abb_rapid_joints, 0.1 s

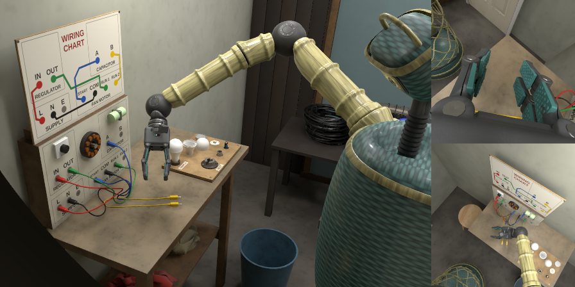R joints 121 22 42 90 1 -62 71, 724 36 173, -42 63 -65, 82 57 2, 50. Torso joints 570. Camera 15 937 907, 43 -77 -48, -86 -51 5
MoveAbsJ [121.1,22.1,42.2,90.0,0.7,-61.9,71.0], vmax, fine, tool0;
g_MoveTo 50.0;
Set_torso [569.9];

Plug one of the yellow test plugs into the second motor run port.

MoveAbsJ [118.9,18.0,42.3,83.4,-7.5,-74.7,62.4], vmax, fine, tool0;
